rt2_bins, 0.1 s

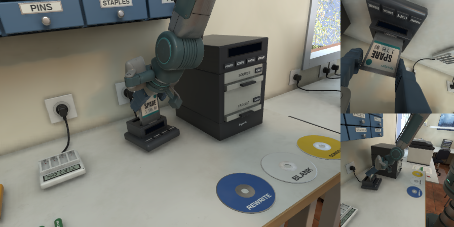R 737 258 124, 75 16 -64, -21 98 0, 76. Camera 140 475 359, 81 -44 -40, -51 -86 -9

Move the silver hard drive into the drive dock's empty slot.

0 128 128 126 128 128 128 113
